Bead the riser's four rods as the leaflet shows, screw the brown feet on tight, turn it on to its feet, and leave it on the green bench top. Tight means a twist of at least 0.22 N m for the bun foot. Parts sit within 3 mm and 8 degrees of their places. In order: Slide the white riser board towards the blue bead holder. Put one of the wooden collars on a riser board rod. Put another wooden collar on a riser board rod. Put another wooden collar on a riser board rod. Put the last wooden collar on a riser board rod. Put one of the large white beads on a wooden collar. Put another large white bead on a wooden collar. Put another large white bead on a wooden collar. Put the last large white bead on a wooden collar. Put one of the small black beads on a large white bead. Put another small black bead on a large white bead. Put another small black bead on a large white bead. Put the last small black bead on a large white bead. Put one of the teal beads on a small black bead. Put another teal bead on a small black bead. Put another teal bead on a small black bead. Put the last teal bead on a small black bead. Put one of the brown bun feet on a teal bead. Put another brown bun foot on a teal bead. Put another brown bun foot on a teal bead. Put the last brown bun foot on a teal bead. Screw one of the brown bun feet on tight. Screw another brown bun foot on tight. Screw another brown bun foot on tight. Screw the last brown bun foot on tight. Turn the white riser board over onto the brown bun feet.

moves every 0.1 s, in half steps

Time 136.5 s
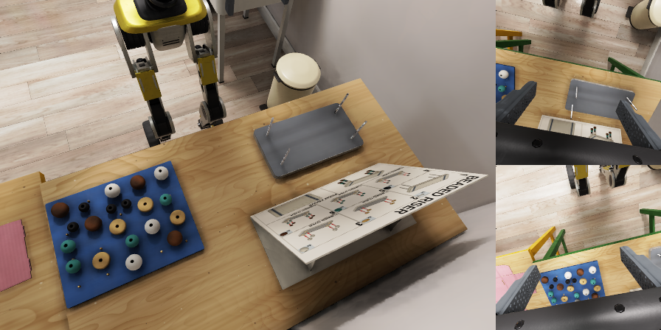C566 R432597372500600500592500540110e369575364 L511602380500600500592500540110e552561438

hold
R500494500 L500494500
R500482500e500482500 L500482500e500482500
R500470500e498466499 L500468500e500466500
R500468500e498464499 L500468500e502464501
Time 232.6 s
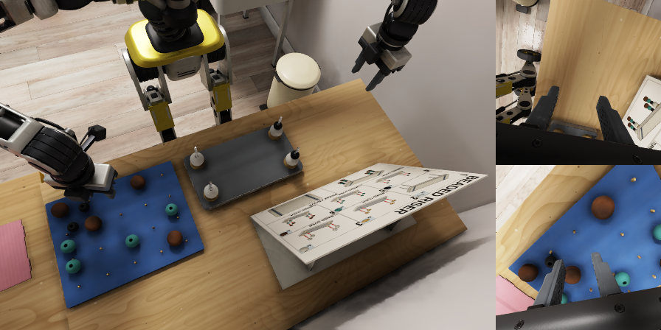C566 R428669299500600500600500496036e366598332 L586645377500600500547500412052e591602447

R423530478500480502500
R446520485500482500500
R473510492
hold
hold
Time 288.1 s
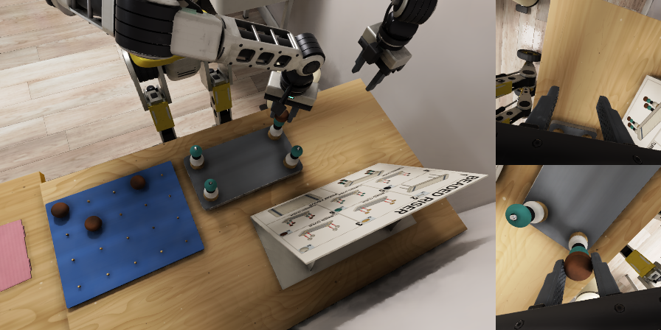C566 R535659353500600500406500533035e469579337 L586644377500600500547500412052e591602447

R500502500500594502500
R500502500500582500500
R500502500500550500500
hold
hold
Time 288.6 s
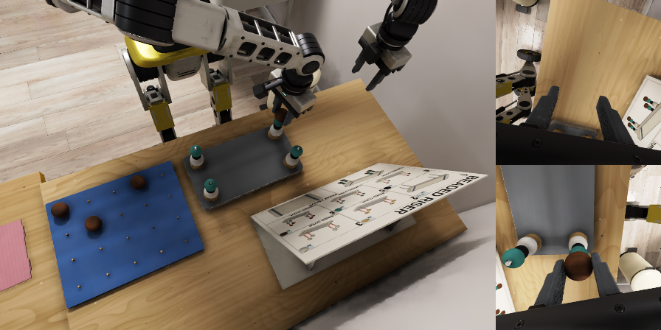C566 R535659353500600500440500580035e470576339 L586644377500600500547500412052e591602447

hold
R500502500500500500515
R500500500500500500514
hold
hold
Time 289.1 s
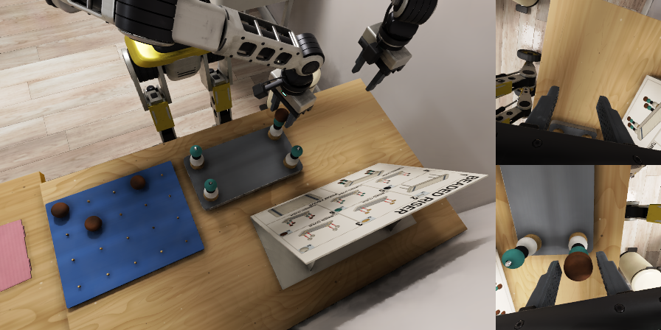C566 R535659353500600500440500580049e470576339 L586644376500600500547500412052e591602447

R500488500500486500500
R500470500500466500500
R485458493500448500500
R461454482500436500500
R437462471500428500500
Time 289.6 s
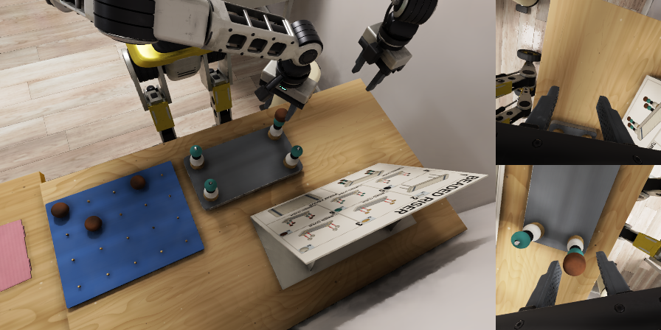C566 R529650351500600500412500547049e464572336 L586645377500600500547500412052e591602447

R418480461500426500500
R409494457500426502500
R405498456500428502500
R405498458502428502500
R405498458502426500500
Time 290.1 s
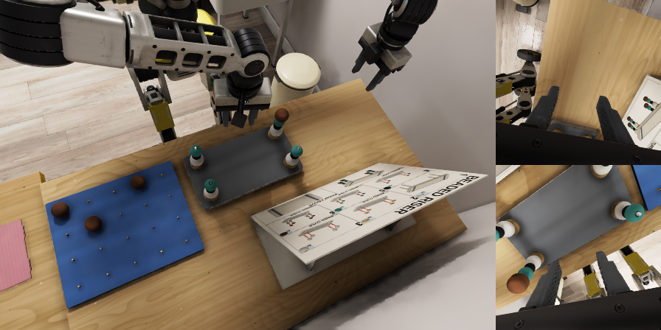C566 R503648339500600500402500479049e440570322 L586645377500600500547500412052e591602447

R405502458500426500500
R405510458500426502500e402512480
R407520458500426502500e405518486
R411528457500426502500e406528489
R412538459500426502500e409534493
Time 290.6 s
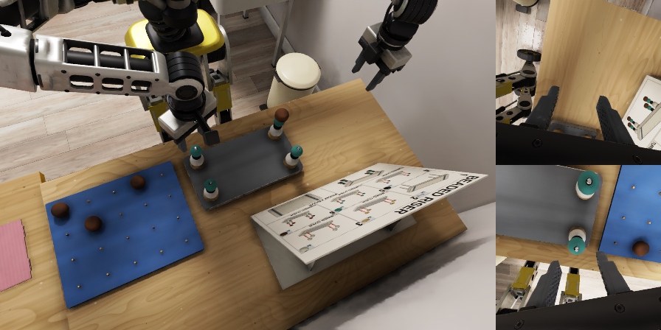C566 R478653327500600500439500421049e412576316 L586644376500600500547500412052e591602447

R414546460500426502500e415540499
R418550463500426500500e419540506
R418552463500426500500e418536514
R418552463500426500500e425536519
R420552463500426502500e428534522
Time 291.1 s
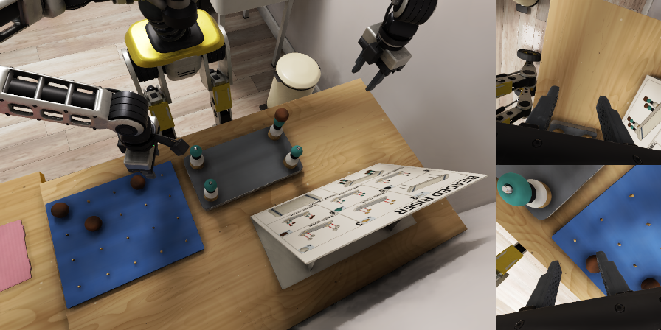C566 R455667317500600500505500400049e389586319 L586645377500600500547500412052e591602447

R429546469500432502500
R448534477500440500500e451532520
R468520485500458500500e469528514
R487508493500482502500
hold
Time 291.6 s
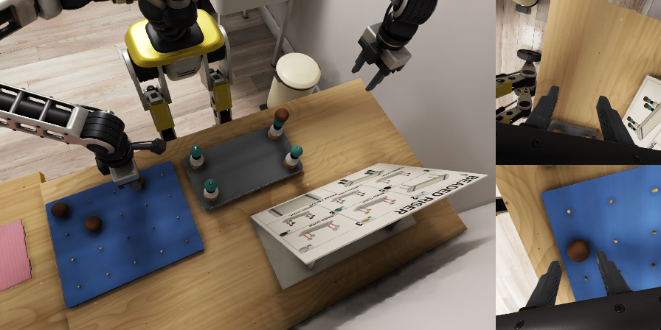C566 R445674313499600500542500409049e378593323 L586645377500600500547500412052e591602447

R500498498500500500500
R500500500
hold
hold
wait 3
R500510502
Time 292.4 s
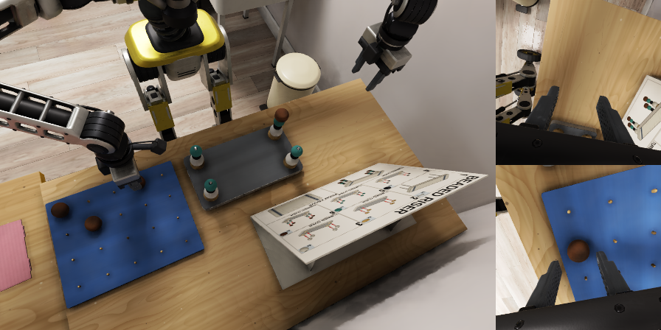C566 R445674313500600500542500409049e378593323 L586644376500600500547500412052e591602447

R500522502
R500538500
R502546500
R502540500
R500526500
